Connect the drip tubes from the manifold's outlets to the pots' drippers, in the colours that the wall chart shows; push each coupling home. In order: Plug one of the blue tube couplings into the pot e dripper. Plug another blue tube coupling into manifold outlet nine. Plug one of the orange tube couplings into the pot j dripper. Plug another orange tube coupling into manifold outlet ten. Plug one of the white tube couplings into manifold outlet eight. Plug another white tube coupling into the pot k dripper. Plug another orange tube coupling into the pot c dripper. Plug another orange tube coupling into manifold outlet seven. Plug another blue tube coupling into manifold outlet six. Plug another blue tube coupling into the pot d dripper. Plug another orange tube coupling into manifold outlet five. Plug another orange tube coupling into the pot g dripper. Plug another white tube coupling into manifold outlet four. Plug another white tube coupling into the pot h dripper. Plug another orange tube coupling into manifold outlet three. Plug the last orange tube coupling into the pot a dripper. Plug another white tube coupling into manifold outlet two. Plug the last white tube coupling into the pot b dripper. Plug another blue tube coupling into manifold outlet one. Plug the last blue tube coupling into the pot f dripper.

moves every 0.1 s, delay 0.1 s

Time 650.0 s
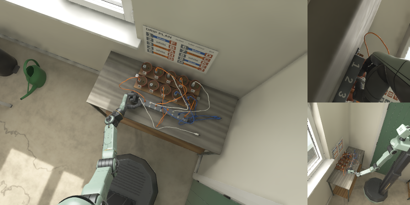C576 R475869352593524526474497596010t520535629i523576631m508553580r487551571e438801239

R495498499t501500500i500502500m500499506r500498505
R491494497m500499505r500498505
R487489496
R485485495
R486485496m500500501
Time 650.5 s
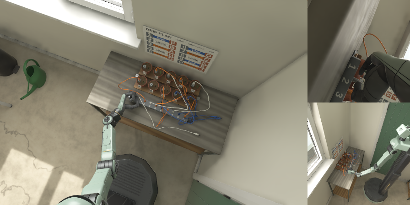C576 R472867351593525526474497596012t522534629i523579631m508553589r487548579e438802236

R490488497
R495493499
R499498499
hold
hold
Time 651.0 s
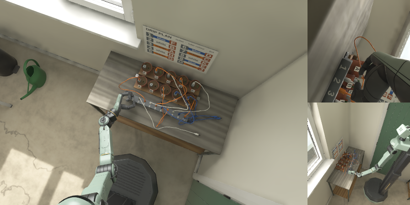C576 R467862350593524526473497596013t522534629i523579631m508553589r487548579e437803231

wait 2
R495493497501501501500
R491485493502503502500
R489478488502506504500
R489473485503508506500
R496472485503509508500
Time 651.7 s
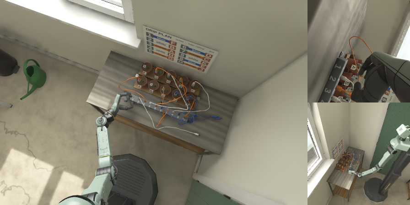C576 R464856347594527523478494597013t522534629i523579631m508553589r487548579e437804227

R506474487502511510500
R516479492501512511500
R525485496501511511500
R532492500500511511500
R536497503499511512500
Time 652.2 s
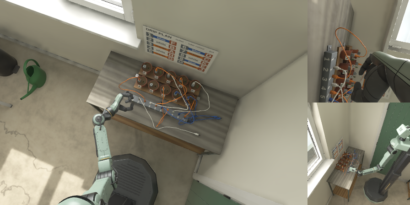C576 R469844340589545506499488599013t522534629i523579631m508553589r487548579e438805223

R537503507499510513500
R535510508499509512500
R531514508499508511500
R527515507499506509500
R520513505499504507500
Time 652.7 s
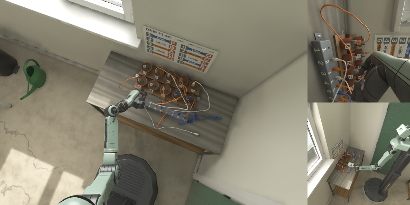C576 R487848342576564489520493598013t522534629i523579631m508553589r487548579e441803232

R513510503499503505500
R506506501
hold
R500500500
hold
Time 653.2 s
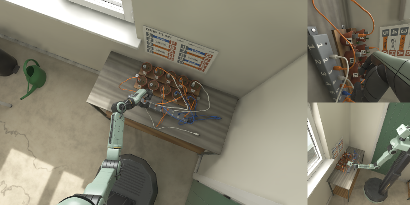C576 R494853344571569485525496597013t522534629i523579631m508553589r487548579e444802237

R500501500
R501507500
R502514500
R503520499
R503525499t500502500i500498500
R503524499501499501500t500502499i500498499
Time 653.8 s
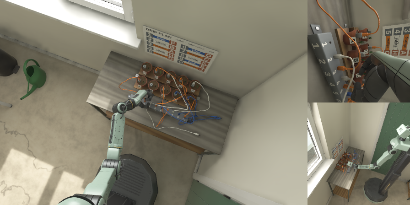C576 R494859344571569485525496597013t522534629i523579631m508553589r487548579e444802238

R502519499t501506498i501494498m500500497r500500498
R501514499t500500499i500499500m499500500r500500501
R501509500t500502499i500496499m500500499r500500499
R500505500500500500500t499498501i499502501m500500502r500500501
Rt500500501
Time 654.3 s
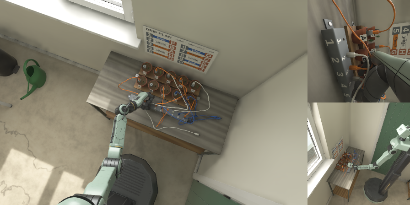C576 R496868343570570486524495597008t523537628i524575630m508553588r487548579e444801239

Rt500499501i500502501
Rt500501500i500498500
Rt500504500i501495500
Rt500505500
Ri501495500
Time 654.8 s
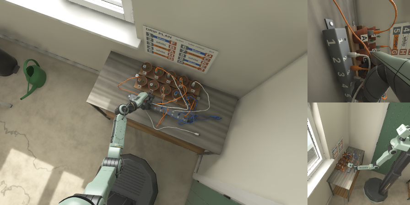C576 R495869343570570486524495597005t522539629i524573631m508553590r487548579e444801240

Rt500497500i500495500
Ri500495500
Rt500498500i500499500
Rt501510496i502492495m500500498r500500498
Rt502519491i503485490m500499496r500500496
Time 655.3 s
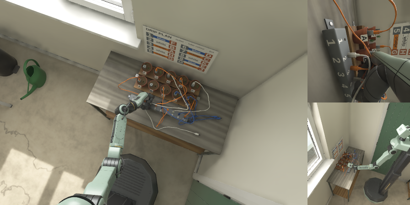C576 R495869343570570486524495597004t522537629i524568631m508553590r487548579e444801240

Rt503523488i504480487
Rm500500496r500500496
Rt503523487i502478485m500500496r500500497
Rt504524486i504477484m500500496r500500497
R501503499t503521489i504479487m500500496r500501497
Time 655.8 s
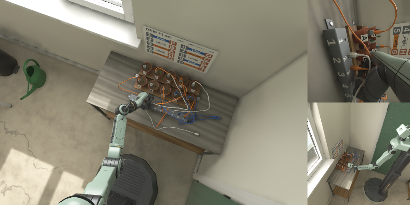C576 R495869343570570486524495597000t522542628i525568631m508552583r487548573e444801240

R501507498t503517492i504483490m500500496r500501497
R500509498t502513494i502486493m500500496r500501497
R500510497t503515493i503484491m500500496r500501497
R501509497t503518491i504482489m500501497r500501497
R502509496t504520489i504480487r500501498
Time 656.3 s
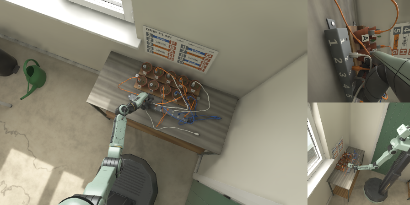C576 R495870343571570486524495597000t521542628i525568631m508552577r487550569e444801240

R501510496t505522488i505478485m500502499r500502499
R500511497t505524486i505476483
R501513497
R501513496
R501513496
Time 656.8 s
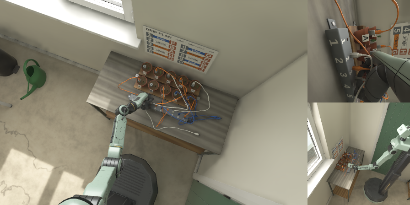C576 R495870343570570487524494597000t519542627i524568631m508554576r487552567e444801240

hold
hold
R502508499
R501504500t507524488i506476484
R501504500t506517492i504482489m500499503r500498503
Rt504505498i501496496m500498509r500497508
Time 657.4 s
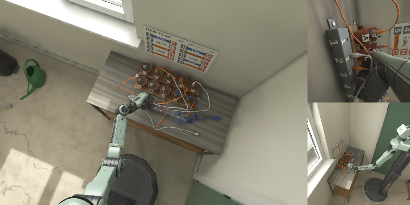C576 R495870343570570486524495597000t519543627i524568631m508554576r487552567e444801240

R501504500t503496501i499507499m500499508r500499508
Rt503494502i499508500m500499506r500498508
Rt502494502i499509501m500500503r500499506
Ri500504501m500500503
Ri500501500m500500506
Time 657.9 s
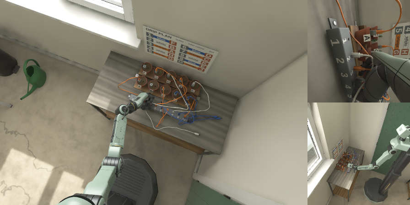C576 R495871344570570486524495597008t522537629i524577631m508552585r487548579e444801240

R500500499t501497500i500501500m499501506
R498496501t500496500i499502500m499501506
R495492502t500498500
R495485502
R496478501m500500499
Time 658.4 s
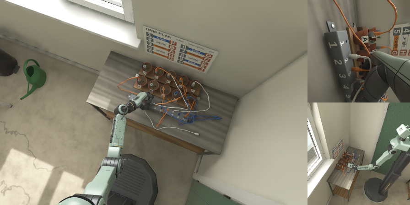C576 R494869344570570486524495597013t523534629i523579631m507553592r487549580e444801240

R498473500m500500498
R500472500
R500476500
R500482500
R500490500
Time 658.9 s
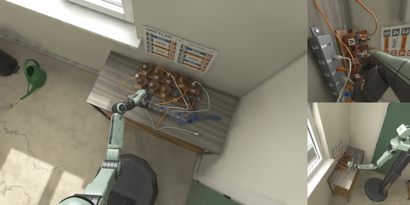C576 R493855344570570486524495597013t523534629i523579631m507553590r487549580e443802237

hold
hold
hold
R500495499
R499489496
R497483493
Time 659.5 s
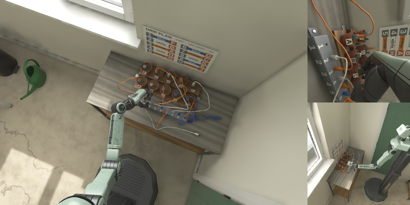C576 R493852344570570486524495597013t523534629i523579631m507553590r487549580e443802236

R497479492
R496476491
R497476489500501500500
R499484484503505499500
R501492478507510499500
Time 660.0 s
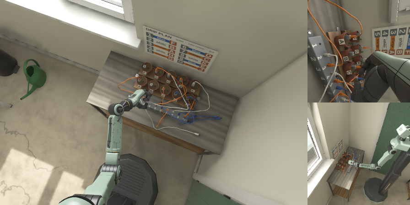C576 R491841339570570486524495597013t523534629i523579631m507553590r487549580e443804231

R504496474509513499500
R506497472509515499500
R507498473509516499500
R509498475509516498500
R510499477509515498500
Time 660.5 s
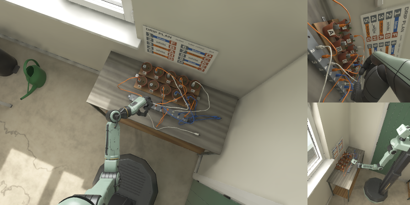C576 R493838325567572481547479586013t523534629i523579631m507553590r487549580e442805221

R510499479509515499500
R512500479509516499500
R513501481509516499500
R513501483509516498500
R513501484509516498500
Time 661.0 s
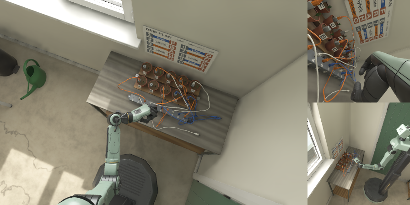C576 R499838312562575476568464564013t523534629i523579631m507553590r487549580e442806218

R514502484509516499500
R514502485509516499500
R515502486509516498500
R515503486508516498500
R515503487509515499500
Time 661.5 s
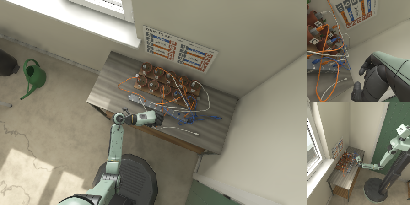C576 R507839304556578472582453532013t523534629i523579631m507553590r487549580e443806220

R515502488509515499500
R515502487509516498500
R515503487509516498500
R516503488509515498500
R516504488509515498500
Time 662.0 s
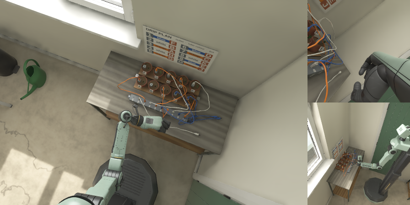C576 R515841296549582471585448498013t523534629i523579631m507553590r487549580e445805225

R516504488509515498500
R515503489509516498500
R515504489509516498500
R516505488509515498500
R516505488509515498500
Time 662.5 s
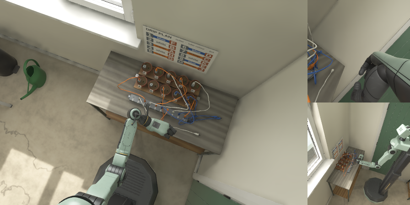C576 R524843290544586472578449464013t523534629i523579631m507553590r487549580e449803231

R515504489509515497500
R515504489509515497500
R515505489509516498500
R514506489509516498500
R514506489509515497500
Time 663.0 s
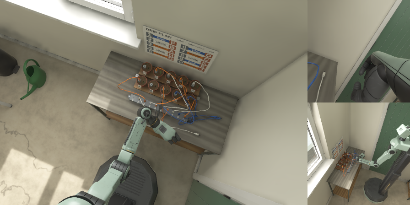C576 R533846283540589476558456431013t523534629i523579631m507553590r487549580e455801237

R514506489509515497500
R514506489508516498500
R514506490508516498500
R513507490509515498500
R513507489509515498500
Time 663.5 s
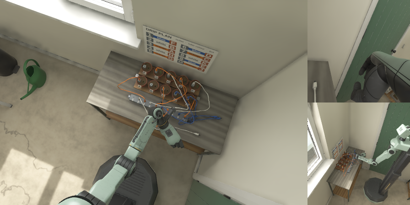C576 R540850277538590479534465413013t523534629i523579631m507553590r487549580e461799241

R512507489508516498500
R512507490508516497500
R512508490508516497500
R511508490508516498500
R510508489508516499500
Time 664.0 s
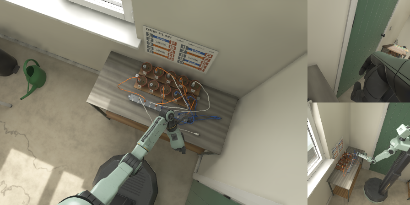C576 R547854272537591483504480402013t523534629i523579631m507553590r487549580e469795243

R510508489508516498500
R509508490507515498500
R507508492507513499500
R506506493506512499500
R505505494504509499500
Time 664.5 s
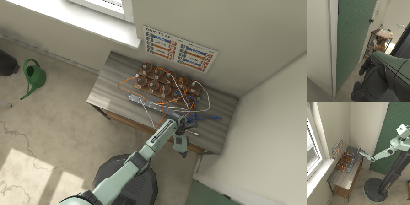C576 R552859266535592486475495403013t523534629i523579631m507553590r487549580e477792244

R503503496503506499500
R502501498
hold
hold
hold
B503500500
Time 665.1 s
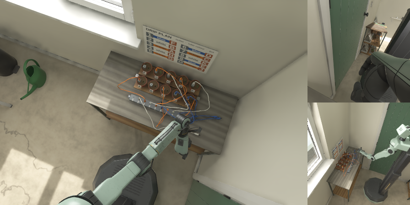C576 R553861265535593487465500406013t523534629i523579631m507553590r487549580e480791244

B514500500
B528500500
B540500501
B546500501
B547500500
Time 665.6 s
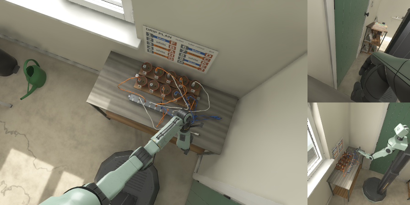C576 R557860274536593487466500406013t523534629i523579631m507553590r487549580e484791254

B543500500
B534500500
B520500500
hold
R499499498501500500500
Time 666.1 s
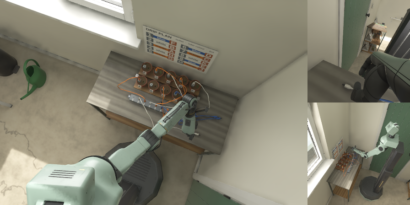C576 R565861294535593486466499406013t523534629i523579631m507553590r487549580e492791273

hold
hold
hold
hold
hold
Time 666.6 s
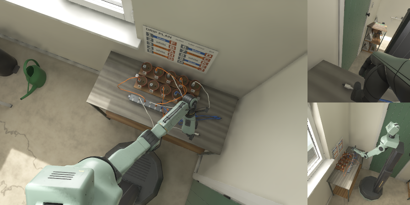C576 R565861294535593487466500406013t523534629i523579631m507553590r487549580e492791273

hold
R500501499
R500508500e500508500
R500516501e500517500
R500520500e500522500
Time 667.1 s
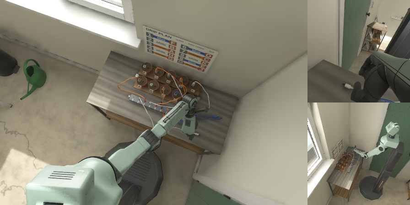C576 R565862294535593487466500406013t523534629i523579631m507553590r487549580e492792273

R500518500e500520500
R500512500e500514500
R500505500
hold
hold
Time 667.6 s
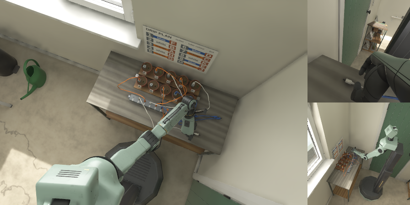C576 R565870294535593487466500406013t523534629i523579631m507553590r487549580e492801273

hold
R505505498501500503500
R510510496502499506500
R513514495503498507500
R514517495503499507500
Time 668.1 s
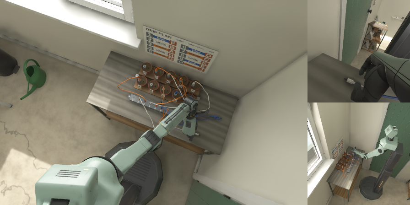C576 R567873293531594488466500406013t523534629i523579631m507553590r487549580e495799274

R509518496502499505500
R503516499
R499512500
R499508500
Rt499500500
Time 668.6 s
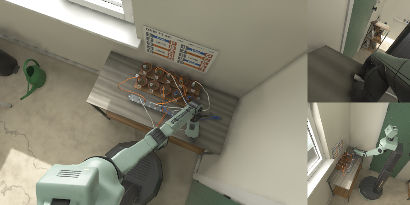C576 R571881292525597492468500405013t523534629i523579631m507553590r487549580e502794276

Rt499501500i500498500
Rt499504500i500495500
hold
Ri500496501
Ri500496501
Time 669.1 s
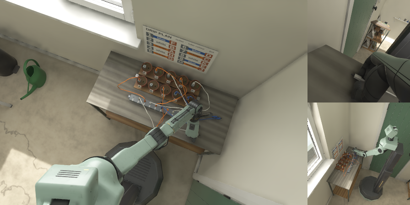C576 R571882292525597492468500405009t523536628i524575630m507553590r487549580e502794276

Rt499502501i500496501
Rt500502501i501495501
Rt500503500i501495500
Ri501495500
Rt500500501i499500500
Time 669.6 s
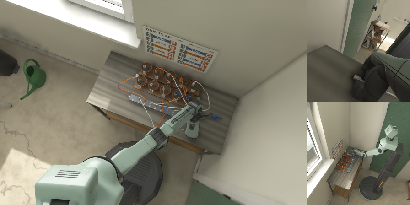C576 R571882292525597492468500405003t523539628i525570631m507553590r487549580e502794276

Rt500501500i500498499m500500498r500500499
Rt500505498i501494497m501499496r500500496
Rt501508497i502492496
R500498499m500500496r500500496
R500491499t500508498i501492497m500500496r500500497
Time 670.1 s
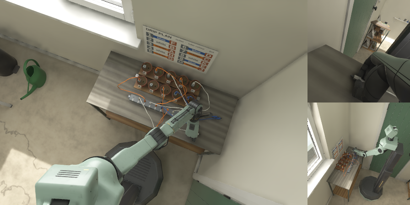C576 R571882292525597492468500405000t523540627i525567629m508552587r487549577e502794276

R500481500t500507498i500493498m500500496r500500497
R499476500t500504499i500496499m500500496r500500497
R499478500t501505498i501495497m500500496r500501497
R500484500t501506497i501494496m500500496r500501497
R500492500t501507497i501493496m500500496r500501497
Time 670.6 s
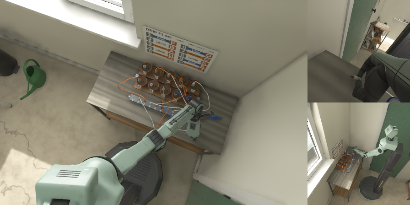C576 R571872292525597492468501405000t522541628i525567631m508552581r487549572e498797273

Rt501506497i501494497m500501497r500501497
R500500500t501503499i500497499
Rm500502499r500501498
R501498500r500501499
R502493501499497499500i501496498
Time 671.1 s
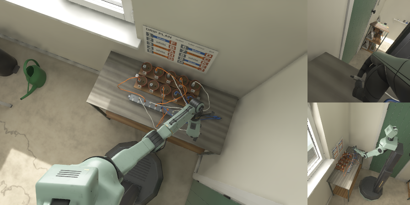C576 R571870292525597492468500405001t522540628i524567631m508553576r487551568e498797273

R504486501497494497500
R505479502496491496500
R505474503495489495500t501504498
R505470504494487494500t501505498i501495497
R503467505493485493500t501506498i501494497
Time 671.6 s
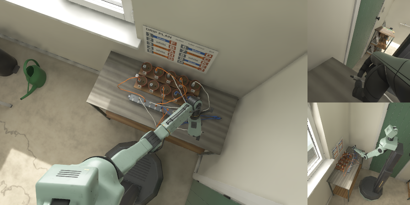C576 R574859293532594490483496402001t522540628i525567631m508554576r487551567e492801271

R501465506492485493500t501507497i501493496
R498465506492485493500t501508497i501492496
R496466507491486493500t501509496i501492495
R494467508491486493500
R492467510491485493500t502510496i502491495
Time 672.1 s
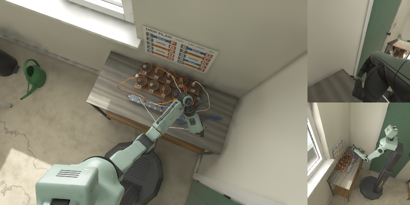C576 R574842296545589488507483402001t522541628i525567630m508554576r487551567e484805269

R491468510491485493500
R489469511490486493500
R487469512490486493500
R486470513490486494500
R486471513490486494500
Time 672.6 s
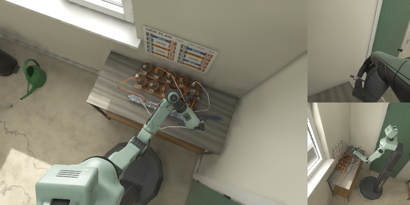C576 R569823301558580488530465411000t522541628i525567630m508554576r487551567e474809265

R485472514490486493500
R483473514490486493500
R482474515490486494500
R482475516490486494500
R481477517489486494500
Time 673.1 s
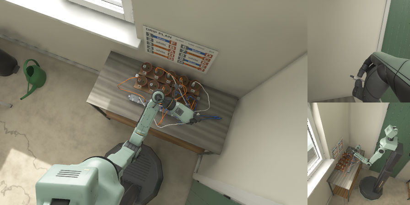C576 R560807309570571491547446430000t523541628i525567630m508554576r487551567e466812260

R481478518489486494500
R480480518490486494500
R479482519490486494500
R479485519489487494500
R480486520489487494500
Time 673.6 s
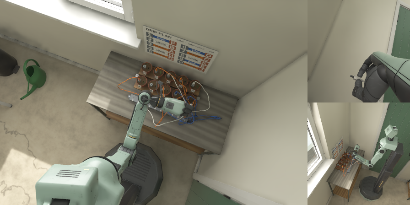C576 R550795319578562497555428457000t523541628i525567630m508554576r487551567e460814255

R479488521490486494500
R478491521490486494500
R478493521489487494500
R479495521489487494500
R480497522489487495500
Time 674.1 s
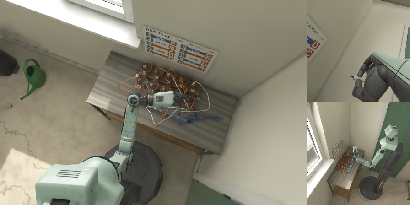C576 R538789331585553505553416487000t523541628i525567630m508554576r487551567e456815249

R479500522488487495500
R479502522488487495500
R480504521489488495500
R480506521488488495500
R481509521488488494500
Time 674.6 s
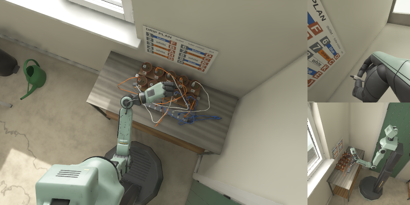C576 R526788344588546514544412519000t523541628i525567630m508554576r487551567e454815245

R481511520488488494500
R482513519487488495500
R482515518487488495500
R482516517487489494500
R483518517487489494500
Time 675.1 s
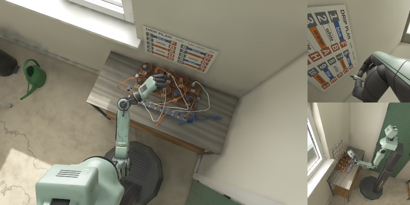C576 R515795356589540523525417551000t523541628i525567630m508554576r487551567e454816240

R483519517487489494500
R483520515487489494500
R484522514487489494500
R485523513487490494500
R486523512487490494500
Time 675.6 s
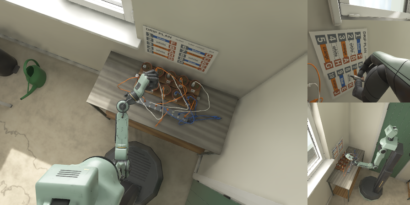C576 R506805364588536530505430571000t523541628i525567630m508554576r487551567e453816238

R487525511487490493500
R488525510488490493500
R489526509488490493500
R491527507487490492500
R493529506487490492500
